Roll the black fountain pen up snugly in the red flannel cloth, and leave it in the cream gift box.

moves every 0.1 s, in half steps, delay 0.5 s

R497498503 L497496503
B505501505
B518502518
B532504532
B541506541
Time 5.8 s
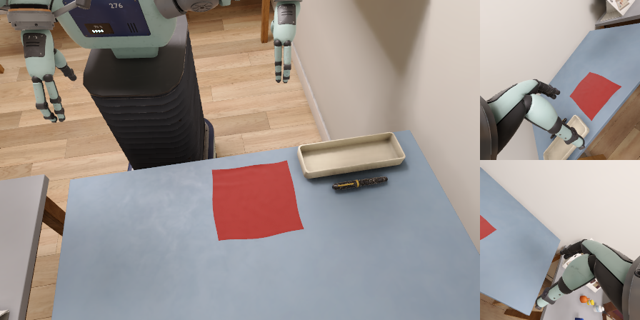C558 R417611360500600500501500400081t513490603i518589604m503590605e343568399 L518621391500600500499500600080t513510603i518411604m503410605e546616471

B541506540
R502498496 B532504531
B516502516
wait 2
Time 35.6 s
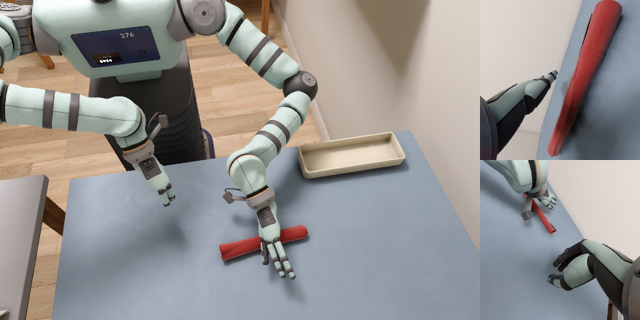C558 R453673341500600500549500413016t513525604i518553605m503554606e372598355 L519691314548585477489532594025t547413563i523379581m504372586e535660410

hold
L492488503505498509500
L485480507508498519500
L481472508510496525500e503482488
L479470509512494528500
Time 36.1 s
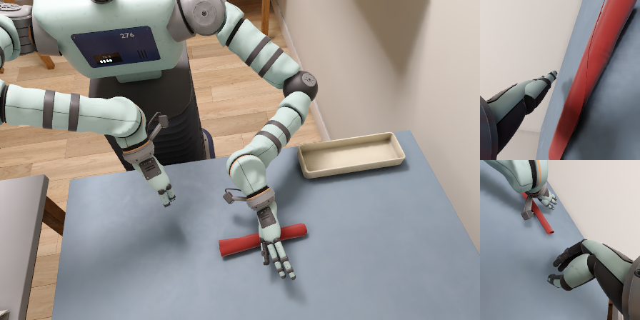C558 R453673341500600500549500413016t513525604i518553605m503554606e372598355 L520691314548585477490532594025t546413563i523379581m504372586e535660410

R498496501 L479468509514494530500
L477468510514496530500
L477468510514496530500
L479470509514494530500
L481474508511496527500
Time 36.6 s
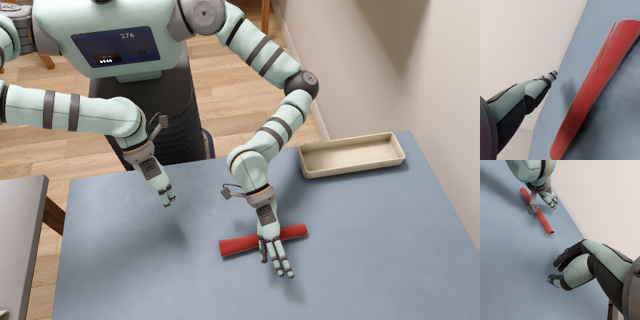C558 R453673341500600500549500413016t513525604i518553605m503554606e372598355 L516687315535592483483524596025t546413563i523379581m504372586e536656409

L484478505509498521500
L491486505504498512500
hold
hold
hold
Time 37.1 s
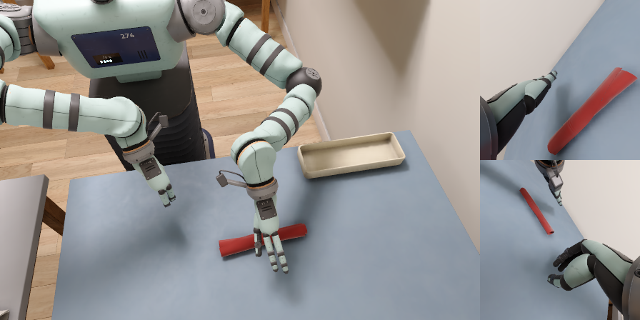C558 R453673341500600500549500413016t513525604i518553605m503554606e373598355 L510680318507600497474505597025t546413563i523379581m504372586e536652406

Lt503501500i499501501
Lt516516509i498508508m500505505
Lt518540525i497517515m500517513
Lt500563537i496523518m500526517
Lt464576533i497522514m500532513
Lt451562518i498516509
Lt464537504
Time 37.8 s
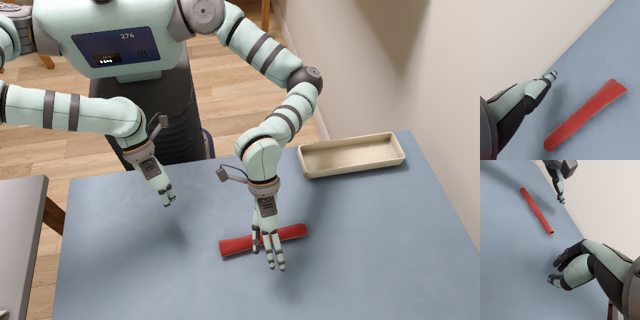C558 R453673341500600500549500413016t513525604i518553605m503554606e373598355 L508678318500600500473500596025t548414563i522380582m504372586e536652406

Lt484517498
Lt492507498
L497506502t494494500i500504501m500506500
L495524504502504499500t496487501i500509501m500512501
L494534505i500511500m500513500
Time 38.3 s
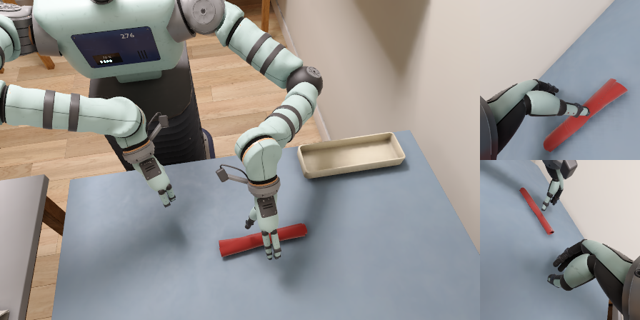C558 R453673341500600500549500413016t513525604i518553605m503554606e373598355 L508678318500600500473500596079t526500606i518408603m504408605e536652406

L492534503500504500500t500489500m499512500
L495530504t500492500i500503498m499511500
L497528502t500496500i500505499m500505500
L498518501t500497500i500504500m500504500
L498506501i500505500
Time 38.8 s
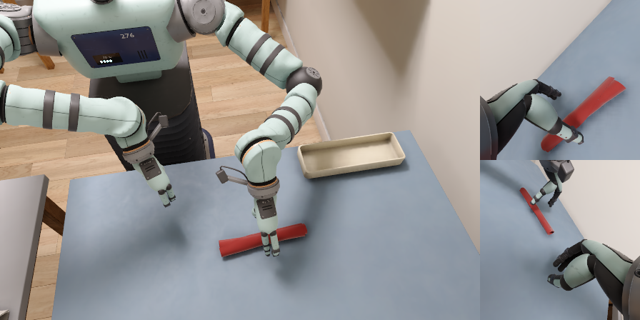C558 R453673341500600500549500413016t513525604i518553605m503554606e373598355 L508682319500600500475500597068t513500605i517421607m504418605e536654406

Lt500498500i500501500
Lt500493500i500504500m500503500
Lt500499500i500501500m500501500
Li500502500m500502500
Lt500496500i500506500m500507500
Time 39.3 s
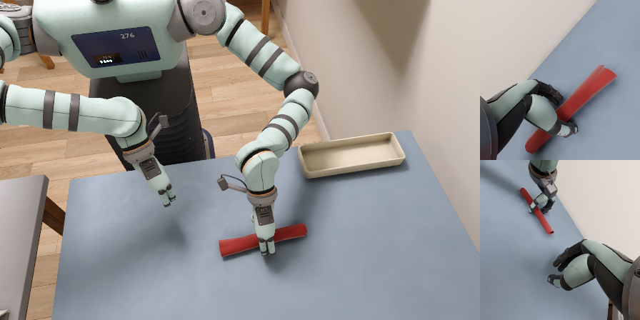C558 R453673341500600500549500413016t513525604i518553605m503554606e373598355 L507690319500600500476500597049t513491605i517429605m503430605e535657408

Lt500490500i500512500m500512500
Lt500488500i500512500m500512500
Lt500488500i500513500m500512500
Lt500495500i500506500m500506500
Lt500498499i500503499m500502499
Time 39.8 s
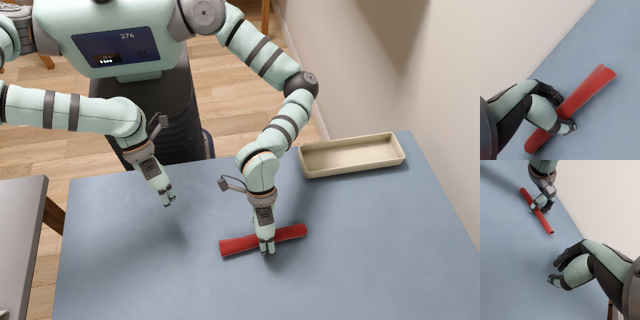C558 R453673341500600500549500413016t513525604i518553605m503554606e373598355 L507690319500600500476500597043t513488605i517432605m503433605e535657408

Lt500489497i500508498m500505498
Lt501484496i500511497m500507498
Lt501481495i500512497m501508498
Li499512496
hold
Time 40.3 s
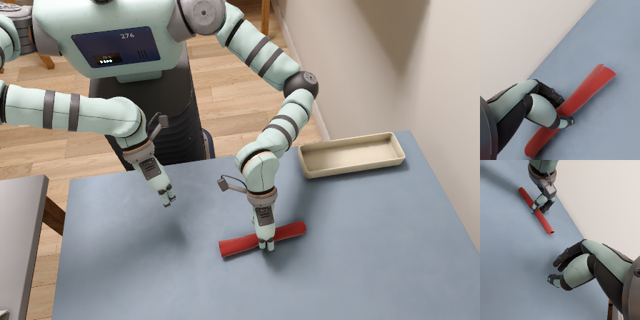C558 R453673341500600500549500413016t513525604i518553605m503554606e373598355 L507690319500600500476500597021t513480606i518446606m503446606e535657408

Lm500507497
hold
hold
L497468502
L501440504
